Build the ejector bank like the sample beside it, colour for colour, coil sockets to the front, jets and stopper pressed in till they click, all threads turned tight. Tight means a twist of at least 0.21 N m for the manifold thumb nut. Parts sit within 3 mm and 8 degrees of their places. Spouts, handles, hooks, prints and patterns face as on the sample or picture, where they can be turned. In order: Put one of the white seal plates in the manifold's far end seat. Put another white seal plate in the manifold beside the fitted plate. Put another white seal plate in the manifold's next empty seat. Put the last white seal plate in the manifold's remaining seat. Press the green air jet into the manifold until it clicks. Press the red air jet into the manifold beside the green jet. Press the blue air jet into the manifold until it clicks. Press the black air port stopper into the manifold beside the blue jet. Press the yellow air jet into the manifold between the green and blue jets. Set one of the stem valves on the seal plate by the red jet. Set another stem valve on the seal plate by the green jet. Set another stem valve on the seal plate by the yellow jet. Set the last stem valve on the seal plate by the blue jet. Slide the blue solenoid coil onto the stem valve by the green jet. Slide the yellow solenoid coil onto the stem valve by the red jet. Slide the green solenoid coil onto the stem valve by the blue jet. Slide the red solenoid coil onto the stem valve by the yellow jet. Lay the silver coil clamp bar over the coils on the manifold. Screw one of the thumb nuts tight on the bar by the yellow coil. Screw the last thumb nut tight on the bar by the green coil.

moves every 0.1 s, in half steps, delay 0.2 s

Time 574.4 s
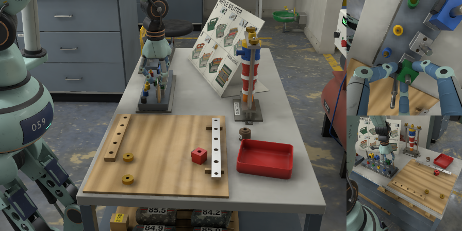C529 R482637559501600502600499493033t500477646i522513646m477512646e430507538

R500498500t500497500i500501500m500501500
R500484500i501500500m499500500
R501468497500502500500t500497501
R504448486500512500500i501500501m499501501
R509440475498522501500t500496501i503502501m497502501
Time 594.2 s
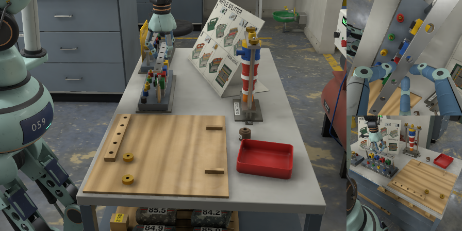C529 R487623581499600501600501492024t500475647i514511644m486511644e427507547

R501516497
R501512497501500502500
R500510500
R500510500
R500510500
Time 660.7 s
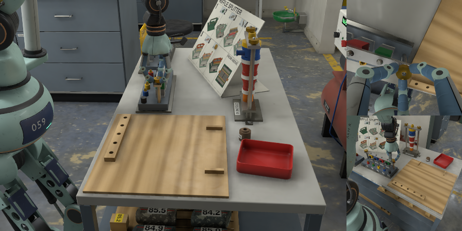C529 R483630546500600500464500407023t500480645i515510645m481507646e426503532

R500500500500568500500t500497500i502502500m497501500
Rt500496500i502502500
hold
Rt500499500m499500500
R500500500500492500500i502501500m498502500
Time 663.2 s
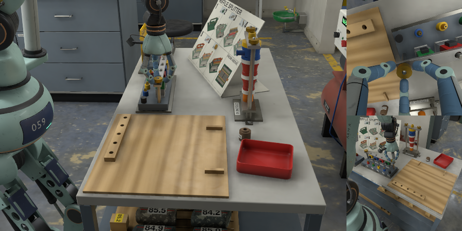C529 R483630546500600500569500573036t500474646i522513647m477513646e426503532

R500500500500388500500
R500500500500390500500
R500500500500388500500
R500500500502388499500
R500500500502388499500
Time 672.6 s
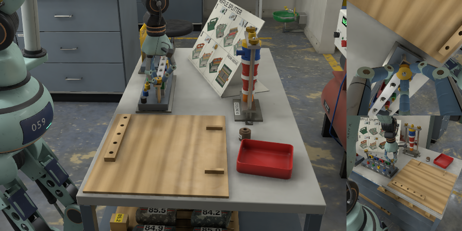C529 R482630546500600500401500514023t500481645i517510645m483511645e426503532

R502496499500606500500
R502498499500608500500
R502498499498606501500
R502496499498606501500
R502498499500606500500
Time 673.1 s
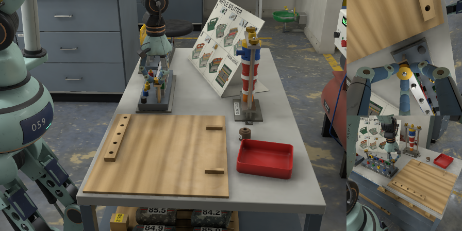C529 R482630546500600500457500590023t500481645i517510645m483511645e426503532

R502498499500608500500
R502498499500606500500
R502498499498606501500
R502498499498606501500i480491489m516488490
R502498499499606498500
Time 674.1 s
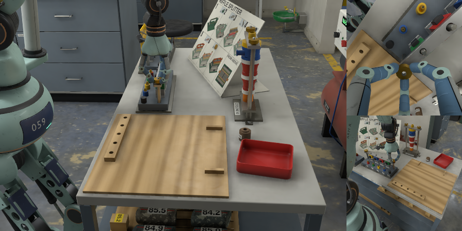C529 R483630547500600500600500506023t500480645i517510645m484510645e426503532

R502498499498606501500m515488491
R500498500500606500500
R499498498499606498500
R499498498498606501500
R500498500498606501500
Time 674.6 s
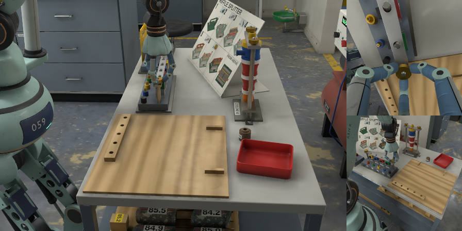C529 R483630546500600500561500421023t500480645i516510645m483509645e426503532

R500498500500606500500
R500498500499604498500i483490490m517489490
R500498500497604499500
R500498500498606501500t500511495i488492493m514492493
R500498500500606500500t500504499i496497498m505497498
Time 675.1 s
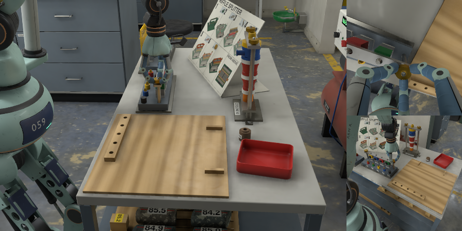C529 R483631546500600500468500405023t500480645i515511645m482509645e426503532

R501498502500598500500t500499500i501501500m499500500
R503498501500560500500t500497500i502502500m497501500
R502500499500522500500t500497500
R500500500
hold
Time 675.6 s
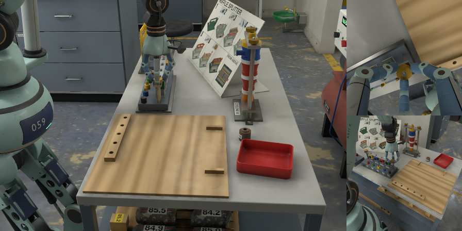C529 R483630546500600500412500453028t500478645i517512645m480512646e426503532

hold
hold
hold
R500502500
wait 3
R500500500500454500500
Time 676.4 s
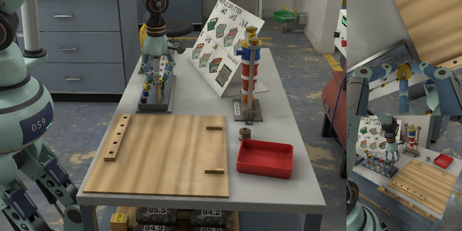C529 R483631546500600500411500454030t500477646i518513645m479511646e426503532

R500500500500406500500
R500500500500388500500
R500500500502388499500t500499500i502500500m499501500
R500500500502388499500t500498501i503500501
R500500500500388500500
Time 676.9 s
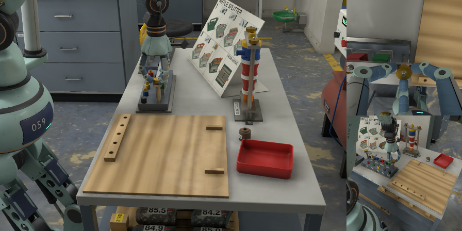C529 R483631546500600500458500409030t500477646i518513645m479511646e426503532

R500500500500388500500i503501501m499501501
R500500500500388500500t500499500m499501501
R499500498502388499500t500499500
R500500500503388501500i502500500
R500500500501388502500m500501500
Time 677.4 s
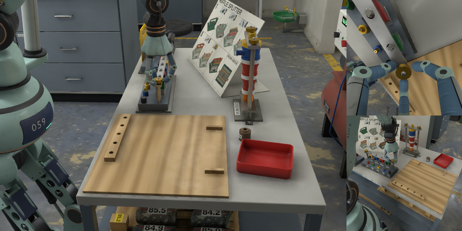C529 R483631546500600500557500418035t500474646i521513646m477512647e426503532

R500500500500388500500
R500500500500386500500
R500500500500388500500
R500500500502388499500
R500500500502388499500
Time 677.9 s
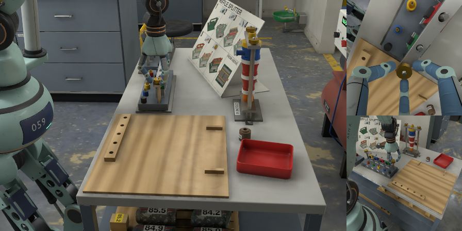C529 R483631546500600500600500508036t500474646i523513646m477513647e426503532

R500500500500388500500
R500500500500388500500
R500500500500388500500
R500500500500388500500
R500500500500386500500
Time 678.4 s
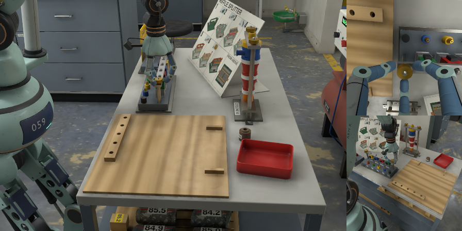C529 R483631546500600500543500590037t500474646i523513646m477513647e426503532

R500500500500386500500
R500500500500388500500
R500500500500388500500
R500500500501388502500
R500500500503388501500t500506500i496498500m505497500
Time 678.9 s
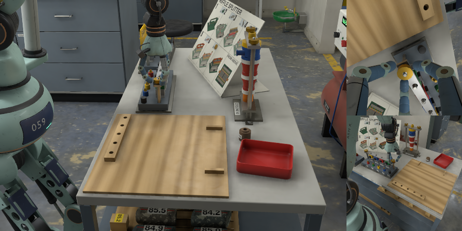C529 R483631546500600500443500582037t500474646i523513646m477513647e426503532

R500500500502388499500t500503500i498499500m503498499
R500500500502396499500t500510496i487493495m513492494
R500500500500434500500t500505500i496498500m504497500
R500500500500476500500t500501501m498501501
Rt500506498i493496497m510496496
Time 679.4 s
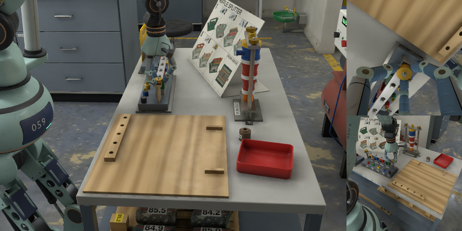C529 R483631546500600500400500499025t500480645i517510645m482510645e426503532

Rt500515491i481488488m522488486
R500500500500508500500t500516491i481488488m523488486
R500498500500544500500i482490489m521489487
R500498500500584500500t500514493i482491490m521489488
R500498500498604501500m519488488
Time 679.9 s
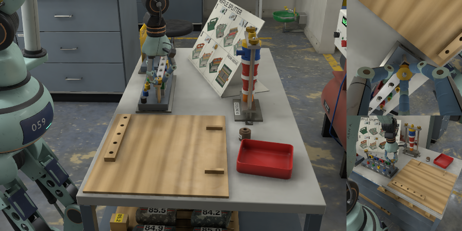C529 R483631546500600500400500500022t500481645i517508645m483510645e426503532

R500498500498606501500t500515492i479491488m521486487
R500498500497606499500t500517491i476490486m523485485
R500498500499606498500t500514494i480493490m519487489
R500498500500606500500
R500498500500608500500t500514493i480494489
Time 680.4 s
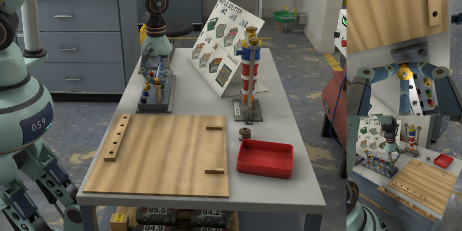C529 R482631546500600500442500581022t500482645i517508645m484511645e426503532

R500498500498608501500i479494489m518486488
R500498500500608500500
R502500499500606500500
R502498499500606500500t500515492i477494488m519485487
R503498501498608501500t500517491i474492485m521483485
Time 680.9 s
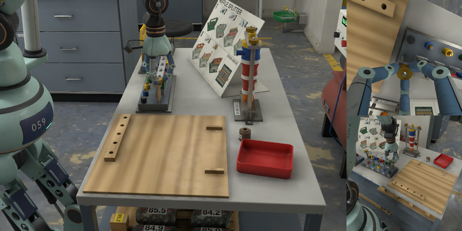C529 R482631546500600500537500593022t500482645i518508645m484511645e426503532

R502500499498606501500t500520489i471491482m524481482
R502498499500606500500t500521488i470491481m525480481
R502498499499608498500
R502498499499608498500
R502498499500608500500
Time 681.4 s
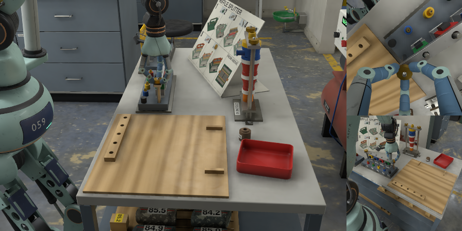C529 R482631547500600500598500520022t500482645i518508645m484511645e426503532

R504498498500608500500
R503498496500608500500i470493482
R501498497500608500500
R501498497498600501500i469495482m524479481
R501498497498564501500
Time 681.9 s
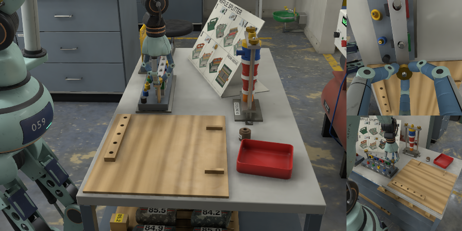C529 R482631547500600500571500429022t500482645i518506645m485511645e426503532

Ri467499482m522474480
Ri467501483m520471480
Ri467503483
Rt500516492i473500487m519477484
Rt500505498i492499497m506492497
Rt500499500i501500500m499501500
Rt500497500i502502500m497502500
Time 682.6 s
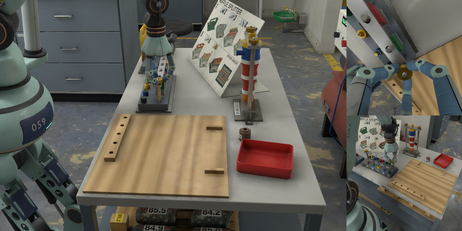C529 R482631547500600500540500408022t500482645i519502644m487515645e427504532

Rt500497499i502503500m497502500
hold
hold
Rm499500500
R500498500t500501500
R500486500
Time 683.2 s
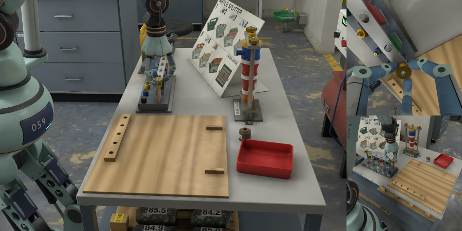C529 R482631546500600500539500408030t500477645i522504644m484517645e426503532

R498468501
R490442499
R477424495t500498501i500504501m497498501
R449426490t500497501i500506501m495497501
R422438486t500497501i501507502
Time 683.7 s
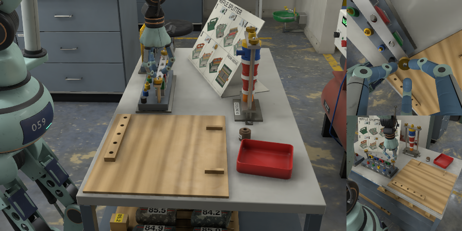C529 R481622546500600500539500408030t500478645i522504644m484517645e422500531

R407456485t500498501m496498501
R402470483i501503501
R404480482
R411482483t500499500i500502500
R431486488i500501500
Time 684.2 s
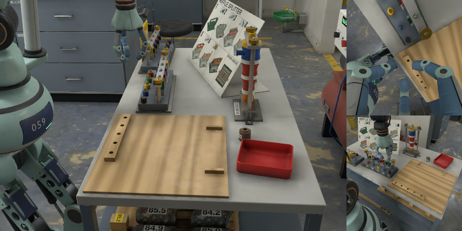C529 R459608542501600500539500408036t500474646i523512646m478513646e399488526

R454492491
R479498495
hold
R501500502
hold
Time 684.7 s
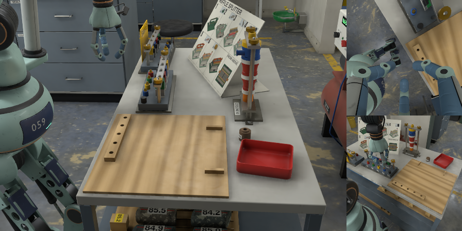C529 R445606540500600500539500408037t500473646i523513646m478513646e383485523

R500500500
hold
hold
hold
hold
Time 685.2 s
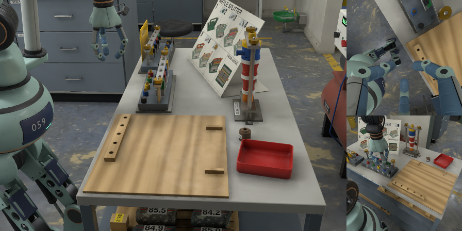C529 R446606540500600500539500408037t500473646i523513646m478513647e384485523

hold
hold
hold
hold
hold
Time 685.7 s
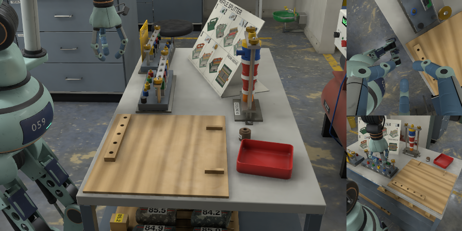C529 R446606540500600500539500408037t500473646i523513646m478513646e384485523

done
